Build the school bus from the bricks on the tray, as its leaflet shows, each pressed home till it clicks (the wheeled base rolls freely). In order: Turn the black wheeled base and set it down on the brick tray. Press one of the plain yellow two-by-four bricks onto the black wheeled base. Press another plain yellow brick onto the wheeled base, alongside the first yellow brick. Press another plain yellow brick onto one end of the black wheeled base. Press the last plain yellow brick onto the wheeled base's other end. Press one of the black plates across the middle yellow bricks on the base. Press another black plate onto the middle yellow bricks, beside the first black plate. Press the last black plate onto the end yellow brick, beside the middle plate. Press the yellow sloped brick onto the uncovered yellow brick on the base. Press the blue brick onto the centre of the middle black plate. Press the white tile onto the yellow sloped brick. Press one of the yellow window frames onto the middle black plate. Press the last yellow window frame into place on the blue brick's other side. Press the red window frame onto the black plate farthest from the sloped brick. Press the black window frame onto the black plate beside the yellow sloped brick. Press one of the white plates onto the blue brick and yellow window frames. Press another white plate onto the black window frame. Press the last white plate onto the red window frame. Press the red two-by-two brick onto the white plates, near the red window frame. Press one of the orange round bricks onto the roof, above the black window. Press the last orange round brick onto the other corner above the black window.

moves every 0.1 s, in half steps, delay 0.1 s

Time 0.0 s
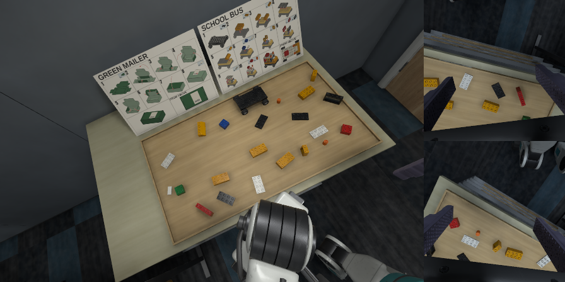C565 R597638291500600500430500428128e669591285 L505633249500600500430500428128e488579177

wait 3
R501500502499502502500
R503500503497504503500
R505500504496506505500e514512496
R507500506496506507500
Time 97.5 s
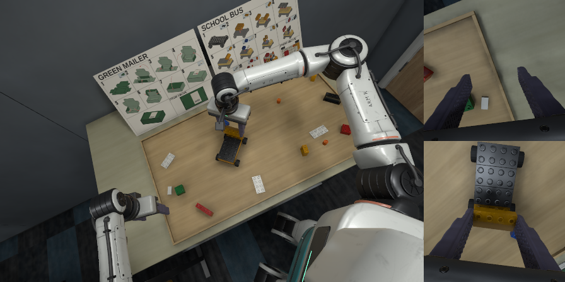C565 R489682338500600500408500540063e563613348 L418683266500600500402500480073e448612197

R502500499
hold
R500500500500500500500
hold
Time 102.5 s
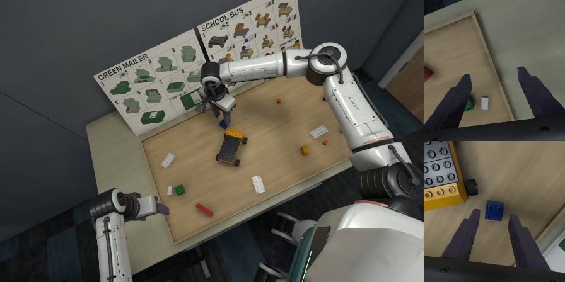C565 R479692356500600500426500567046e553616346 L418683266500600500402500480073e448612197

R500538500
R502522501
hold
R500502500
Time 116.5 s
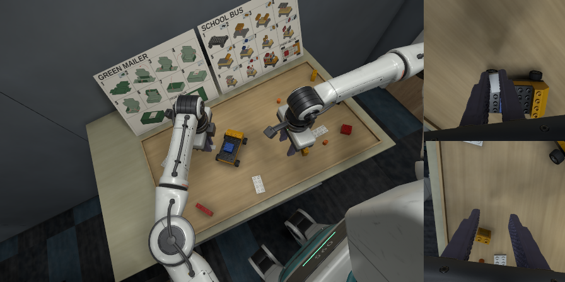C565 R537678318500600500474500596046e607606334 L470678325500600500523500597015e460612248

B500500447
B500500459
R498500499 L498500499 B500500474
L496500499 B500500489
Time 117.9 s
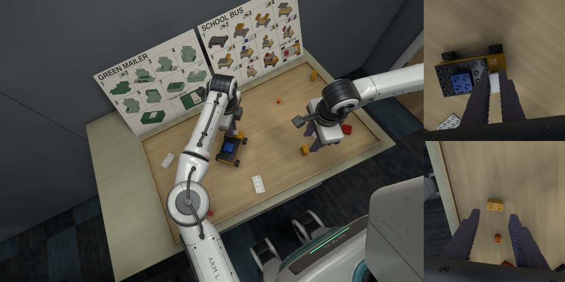C565 R554678319500600500489500599046e628606323 L488681337501600500538500593015e466614265

L500512500
L501510498
L500506500
hold
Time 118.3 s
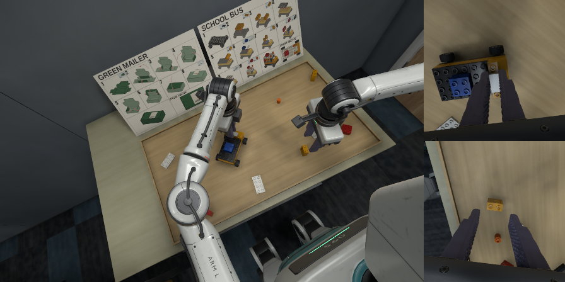C565 R554678319500600500489500599046e628606323 L487683337501600500538500593015e466615265

hold
hold
L500510500
L500516500
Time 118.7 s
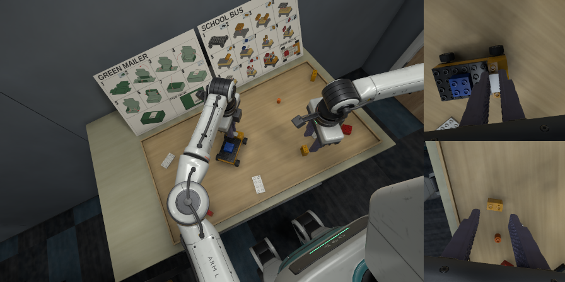C565 R554678319500600500489500599046e628606323 L487683337501600500538500593015e466615265

L500514500
hold
hold
R499504502
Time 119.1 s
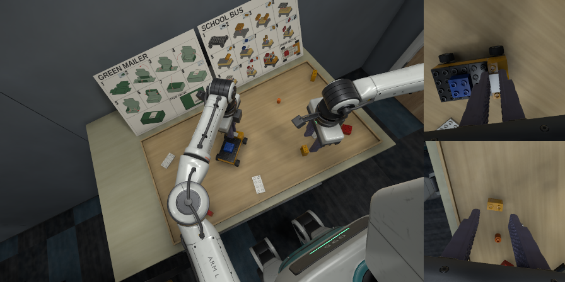C565 R554678319500600500489500599046e628606323 L487684337501600500538500593015e466616265

R498526501
R498550501
R498566499
R498572499 L500512500500500500510
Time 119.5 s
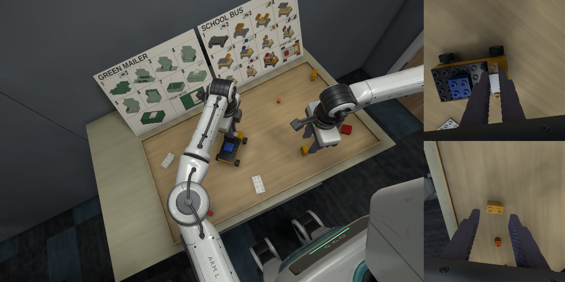C565 R553684319500600500489500599046e628609323 L487684337501600500538500593015e466616265

R499556502 L501506498500500500505
R499536502 L499502498
R499516502 L498496499
hold
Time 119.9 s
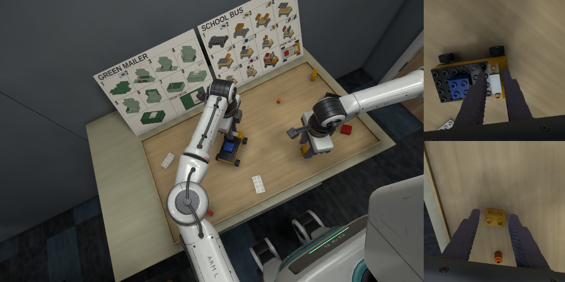C565 R553696319500600500489500599046e626614325 L487685337501600500538500593021e466616265

hold
R500500500500500500460 L502500501500500500505
R500500500500500500460
R500500500500500500460 L500500500
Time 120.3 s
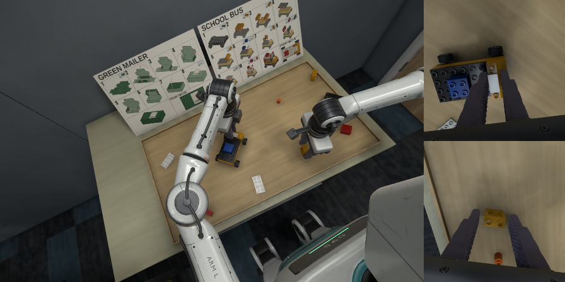C565 R553697319500600500489500599046e626614325 L487684337501600500538500593020e466616265

hold
R500500500500500500466
hold
R500496500 L500498500
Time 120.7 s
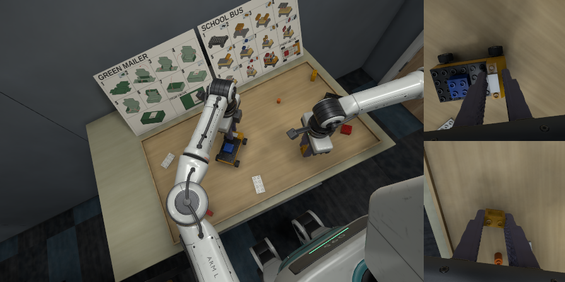C565 R553697319500600500489500599031e626614325 L487684337501600500538500593025e466616265

R500478500 L500488500
R498458499e502476494 L494476498
R485444500500502500500 L469472487499500502500
R466440501500506500500 L439474474e453478469
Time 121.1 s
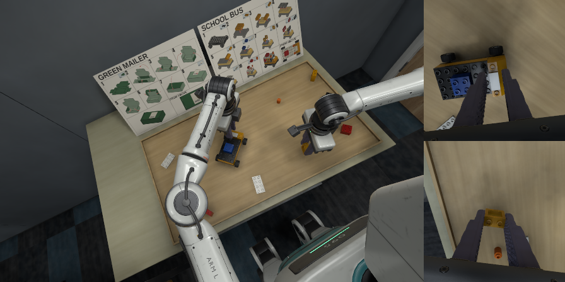C565 R553690319500600500490500599031e627612324 L486681336500600500538500593025e466614264

R439452501500514500500 L417486465e435482458
R414466502500520500500 L406496460e429492450
R405472503500522500500 L402502458500500500500e432498449
R405472503500520500500 L402504458e439502451
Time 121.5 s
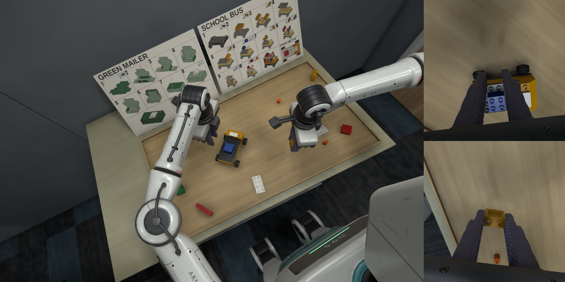C565 R538680320501600500501500600031e615605326 L467678328500600500538500593025e452611256

R405474503499520502500 L404510457e447506453
R405476503501522502500 L406516458e453510455
R405478503501522502500 L406518460e459510457
R403482503502522501500 L411518461e465510463
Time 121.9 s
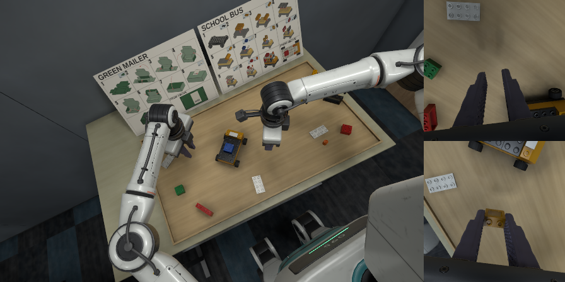C565 R516674320500600500518500598031e594602325 L446680319500600500538500593025e440612245

R408492502500520500500 L432514469
R415500504501518502500 L456510481
R432502505501516502500 L479504492
R447502503501512502500 L494500498
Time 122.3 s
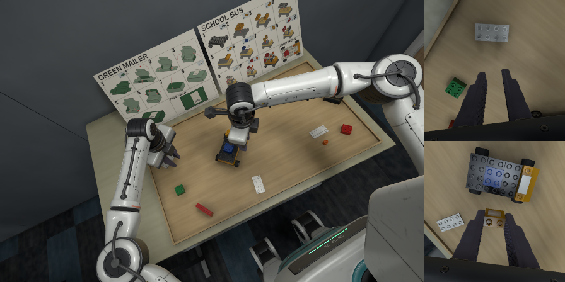C565 R497673321501600500532500595031e573602320 L432683313500600500538500593025e434614238

R464502502501508502500
R479502502
R491500502500502500500
R498500501
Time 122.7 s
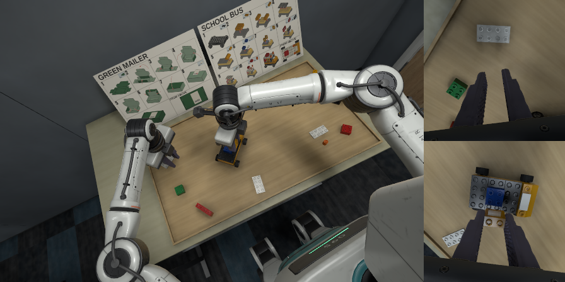C565 R490673321500600500537500593031e565604316 L432683313500600500538500593025e434614238

hold
hold
R501510496
R502520494
R501526496
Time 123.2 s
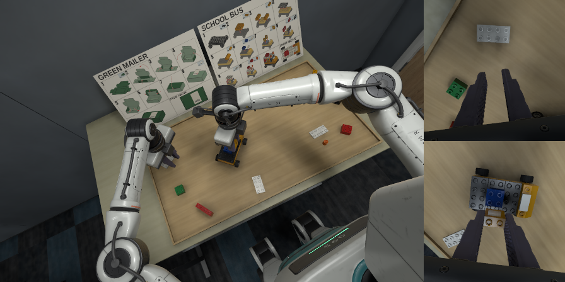C565 R490674321500600500538500593031e565604316 L432683313500600500538500593025e434614238

R500528500
R499524502
R498518501
R498512499
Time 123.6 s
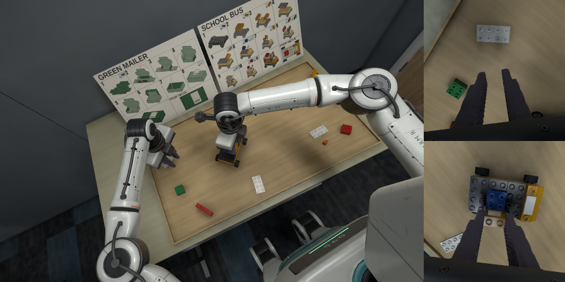C565 R490680321500600500538500593031e564607317 L432683313500600500538500593025e434614238

R498510499
R500514500
R500516500
hold
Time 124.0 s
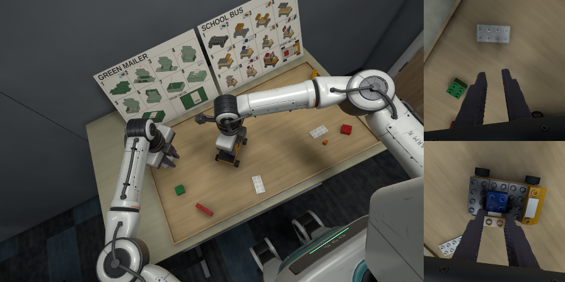C565 R489682320500600500538500593031e564608317 L432683313500600500538500593025e434614238

hold
hold
R500506500500500500510
R500500500
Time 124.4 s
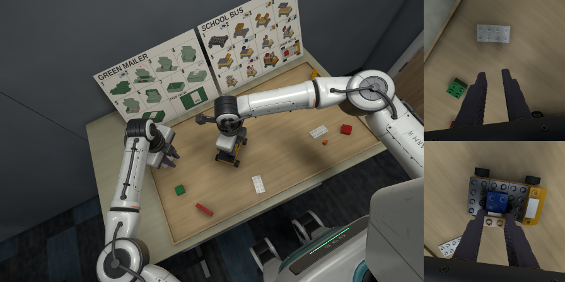C565 R489682320500600500538500593031e564608317 L432683313500600500538500593025e434614238

hold
hold
hold
R500496500
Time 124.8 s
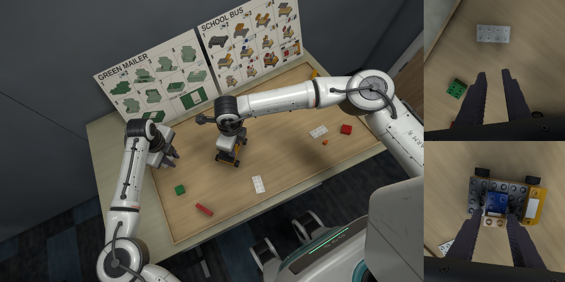C565 R489682320500600500538500593041e564608317 L432683313500600500538500593025e434614238

R500474500
R505454504500500500505 L504500501
R533458516500502500500 L518492509
R564472529500504500500 L539484522
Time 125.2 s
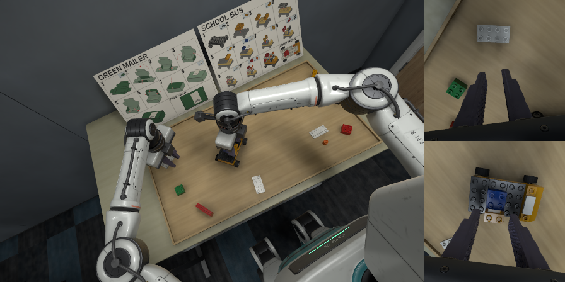C565 R490677321500600500538500593046e565606317 L432683313500600500538500593025e434614238

R588486543500504500500 L565476536
R597496545500504500500e593488530 L583468545e543480546
R599504546498506499500e593492523 L590466549e554478551
R597508545498506499500 L590470549e558484551
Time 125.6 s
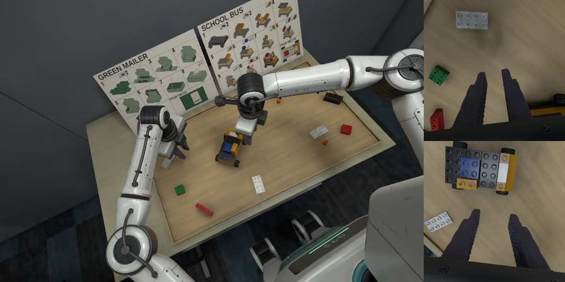C565 R507673329500600501541499591046e583602323 L446678320500600500538500593025e440612245

R597510545501504498500 L590482549e562494552
R597510545501504498500 L588490547e566500553
R599512546499506498500 L570498537e555504539
R599512546499506498500 L545500526e537500521
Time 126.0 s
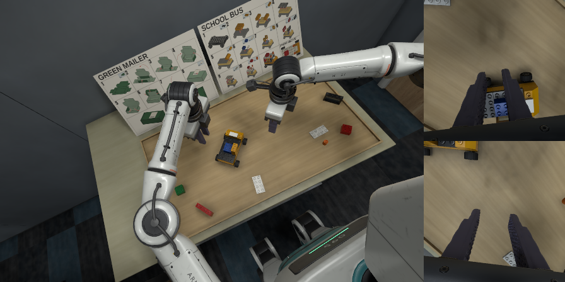C565 R529675339499600501544500590046e604603326 L466673331500600500538500593025e454610257

R597512545500504500500 L519500512e517502511
R597512545500504500500 L505500504e503502503
R597510545501506498500
R597512545501506498500
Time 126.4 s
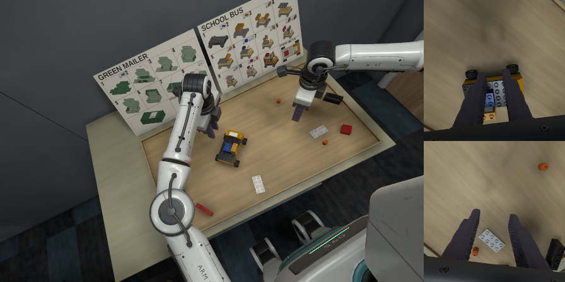C565 R551678349499600500548500588046e623606324 L472673335500600500538500593025e460610261

R597512545501504498500
R597512547501504498500
R597512547500506500500
R599512546
